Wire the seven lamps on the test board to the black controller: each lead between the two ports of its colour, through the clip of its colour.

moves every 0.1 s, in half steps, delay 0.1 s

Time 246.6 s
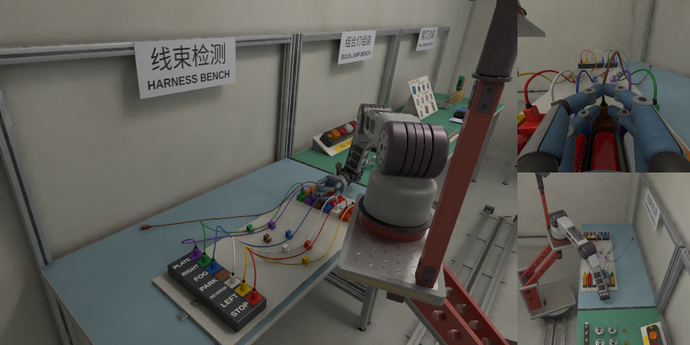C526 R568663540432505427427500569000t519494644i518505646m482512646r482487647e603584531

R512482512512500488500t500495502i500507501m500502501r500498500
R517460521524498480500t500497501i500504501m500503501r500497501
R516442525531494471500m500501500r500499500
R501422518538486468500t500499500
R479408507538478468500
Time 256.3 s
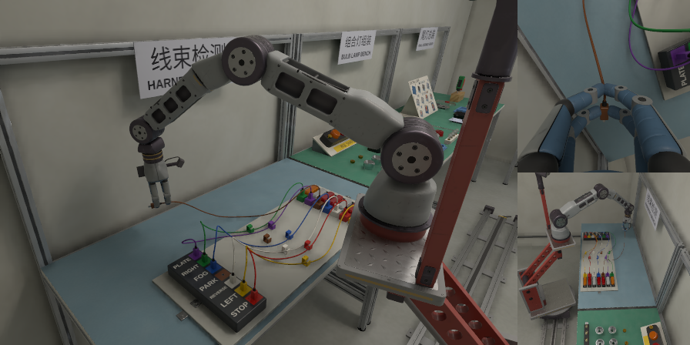C526 R427640485507600504541500409000t519496647i518505647m482512645r482489645e496528459

R562396423507488485500
R562400423507486485500
R562404423507486483500
R562408421509486483500
R564414420509486483500
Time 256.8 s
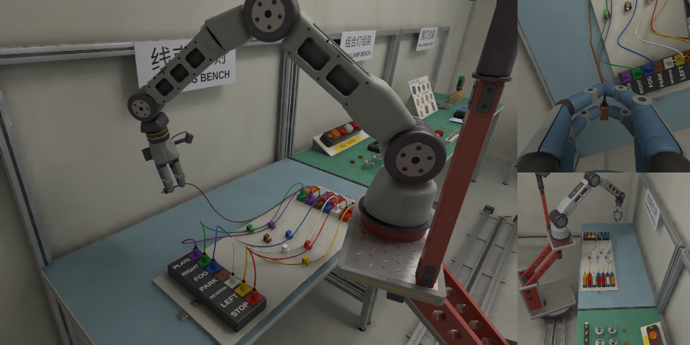C526 R443615465518598512551501414000t519496647i518505647m482512645r482489645e507503444

R564424420511484484500
R564432420511484482500
R564442420511484482500
R562450423511484484500
R556462430511484486500
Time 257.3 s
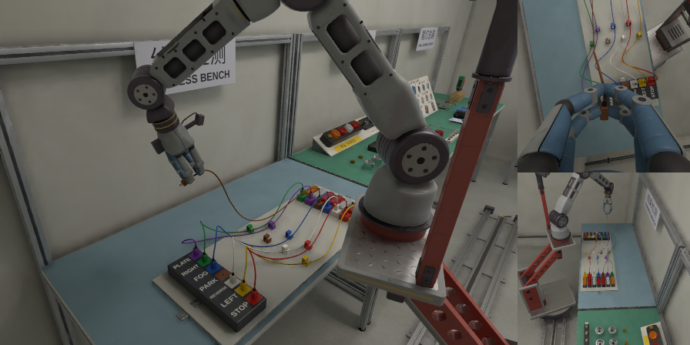C526 R461597445529593524563501422000t519496647i518505647m482512645r482489645e520488430

R551472438510486488500
R545484449508488487500
R538490458508490489500
R527500470505494493500
R520506479503496496500
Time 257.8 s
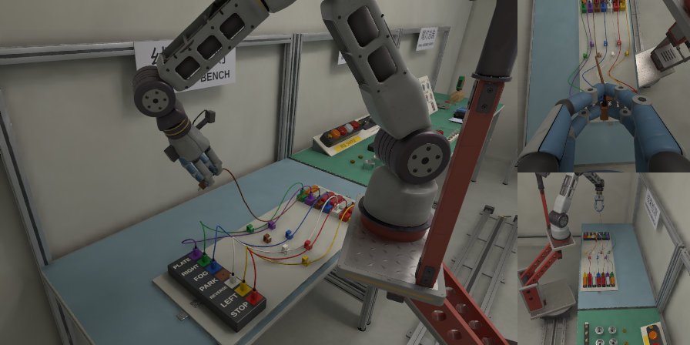C526 R473591432534587536571501430000t519496646i518505647m482512645r482489645e527482420

R514512490501498496500
R511514496
R506516499500500498500
R504516501
R502514500
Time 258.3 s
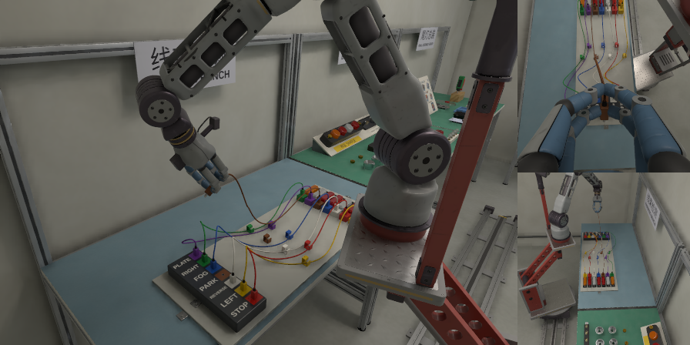C526 R476594429536586537572500431000t519496647i518505647m482512645r482489645e527483418

R502510502
R502506502
hold
R500502500
hold
R500500500502498500500
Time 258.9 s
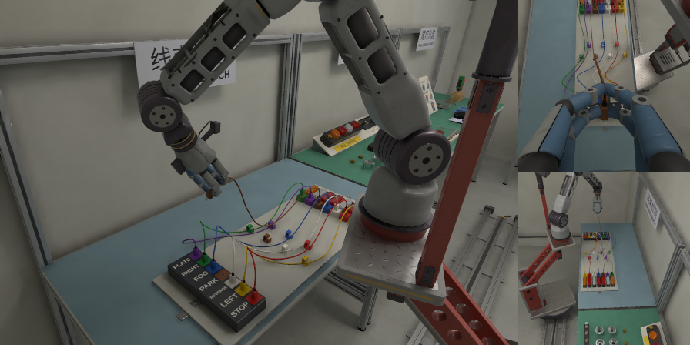C526 R476597430536586537572499431000t519496647i518505647m482512645r482489645e526483418

hold
R500500500500500500500
Rt500540464
hold
hold
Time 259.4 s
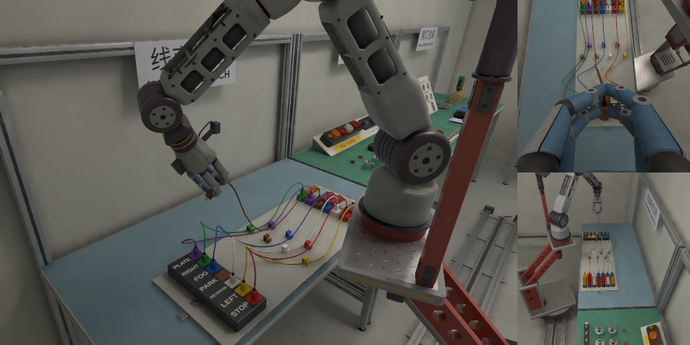C526 R476597430536586537573500431000t518498645i518506647m482512645r482489645e526483417

Rt500540465
hold
hold
hold
hold
R505502495
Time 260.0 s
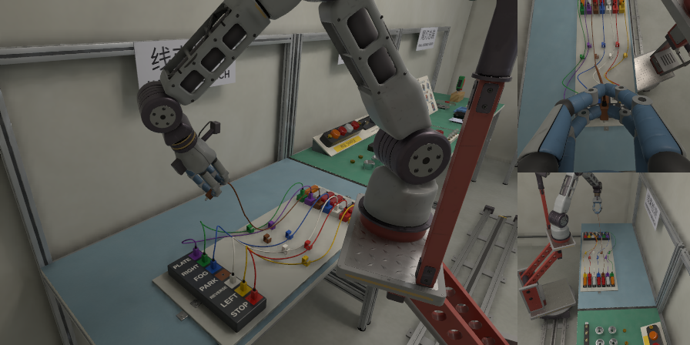C526 R476597430536586537573500431000t519497645i518506647m482512645r482489645e526483417

R510502491
R514502490
R514504490
R516504489
R516504487
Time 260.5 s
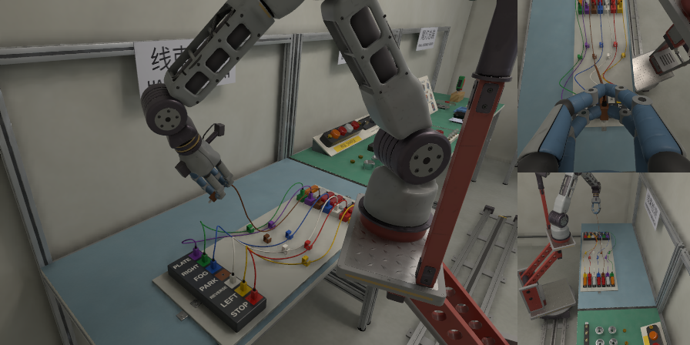C526 R479597428535586537573500431000t519497645i518506647m482512645r482489645e527483417

R516504487
R514504488
R512504492
R509502493
R505502495
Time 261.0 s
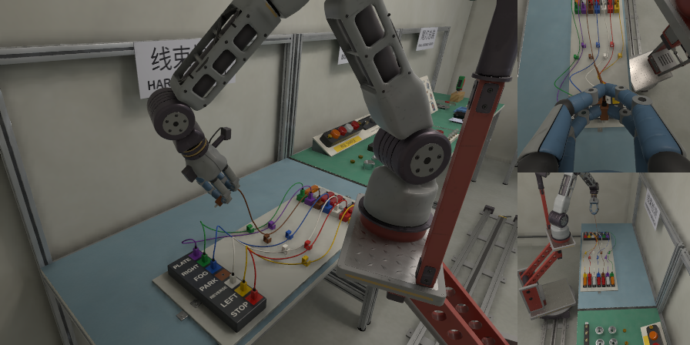C526 R483598425536586538573500431000t519497645i518506647m482512645r482489645e529482415

R503500496
R502500498
hold
hold
hold
R500506500
